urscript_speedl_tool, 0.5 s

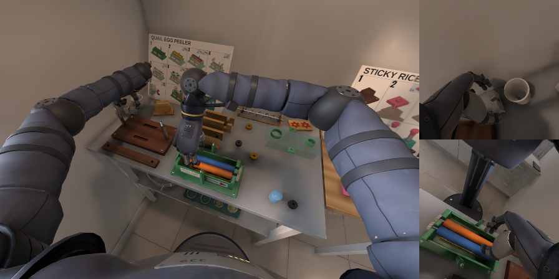R -36 429 268, 13 98 13, -37 17 -91, 31, tips 15 24 125, 24 67 125, 7 73 126, -10 41 58, -22 41 52. L -386 489 585, -15 99 2, 98 15 -10, 65, tips 15 -6 124, 24 -87 126, 6 -87 125, -10 -40 66, -21 -39 60. Base. Head 6 52. Camera 546, 0 79 61, 100 0 0

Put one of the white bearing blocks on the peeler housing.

speedl(in_tool([0.069, -0.099, -0.014, -0.20, 0.17, 0.91]), a=5) # right
rq_move(83) # right
set_thumb([0.000, -0.029, 0.000]) # right
set_index([0.000, 0.031, 0.000]) # right
set_middle([-0.002, 0.026, -0.001]) # right
set_ring([0.000, -0.002, 0.009]) # right
set_little([0.000, 0.000, 0.005]) # right
speedl(in_tool([0.001, 0.006, 0.029, 0.00, 0.00, 0.00]), a=5) # left
rq_move(112) # left
set_thumb([0.000, -0.014, 0.000]) # left
set_index([0.000, 0.012, 0.000]) # left
set_middle([0.001, 0.015, 0.000]) # left
set_ring([0.000, 0.000, 0.000]) # left
set_little([0.000, 0.000, 0.000]) # left
set_base([0.000, 0.000, 0.000])
set_head([0.00, 0.00])
